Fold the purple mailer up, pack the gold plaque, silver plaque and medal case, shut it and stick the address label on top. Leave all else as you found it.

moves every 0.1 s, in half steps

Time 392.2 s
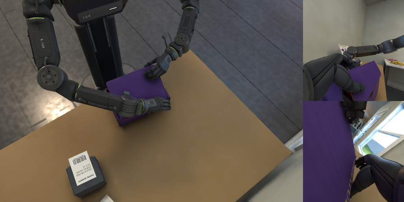C562 R508744372524597510589474537079t513493604i518585605m503585605r489585602l477585587e409690376 L496719405415549479502542591054t516494605i518428606m503428605r489425602l477425592e548700507

L505510488502494500500
L507514484504494500500
L509518483506492500500
L509520483508492500500
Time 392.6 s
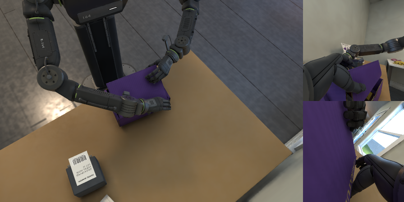C562 R508744372524597510589474537079t512493604i518585605m503585605r489585602l477585587e409690376 L497721403416549478499540592054t517495605i518428606m503428605r489425602l477425592e548701506

L507520484508492500500
L502518492502494498500
L500518500498494498500
L498518506494496496500
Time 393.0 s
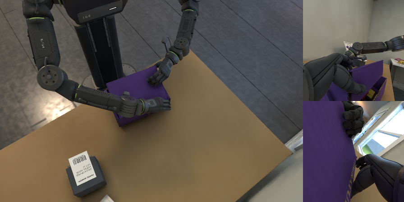C562 R508744372524597510589474537079t511493604i517585605m503585605r489585602l477585587e409690376 L498724401417550475495538593056t517497605i518428606m503428605r490424602l477424592e548702505

Rt502501500i501501500 L496518508494496496500t496497500
L496522508496494498500
Rt503500500 L497526510498492498500r499501500
Ri502500500 L497528512496490498500l499500500
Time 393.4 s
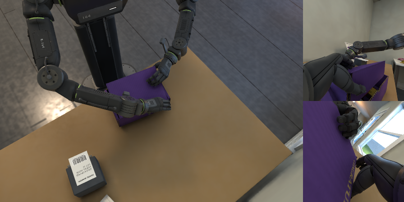C562 R508744372524597510589474537078t512495604i517585605m503585605r489585602l477585587e409690376 L498727403419550470492541591058t515498604i518428606m504427605r490422602l479423591e545704508

L497528512494488496500e477516523
L499522510r499501501l497500500e481512517
L500514506498494498500e492504507
Rt502498500
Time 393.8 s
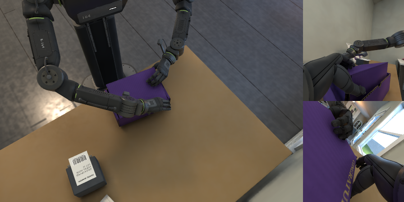C562 R508744372524597510589474537078t513494604i517585605m503585605r489585602l477585587e409690376 L497730404422551464489545589060t514499604i518428606m504426605r491421602l480421590e541707511

Lr499500500
L502502502
hold
L498502506500500500500
Rt502501500 L493502512496502496500
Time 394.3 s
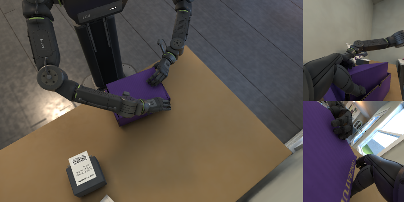C562 R508744372524597510589474537081t513492604i518586605m503585605r489585602l477585587e409690376 L497731404422551464489546588060t514499604i518428606m504426605r490420602l480421590e541707512

L485500519492504494500
Rt502501500 L481500523491506491500
L478500525489506491500
Rt499500500 L476500525489506491500
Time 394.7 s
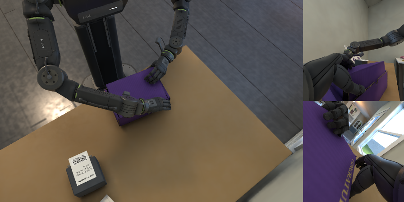C562 R508744372524597510589474537079t515494604i519585605m503585605r489585602l477585587e409690376 L495731407424553462494552585056t513495605i518428606m503427605r490420602l477422591e538708515

Ri499500500 L478500525490506493500t499497500l500501500
Rt498500500 L480504525498506496500t499503500i500496500m500497500r500503500l500499500
L484508525506508498500m500496500
L489510523510508499500m500496500
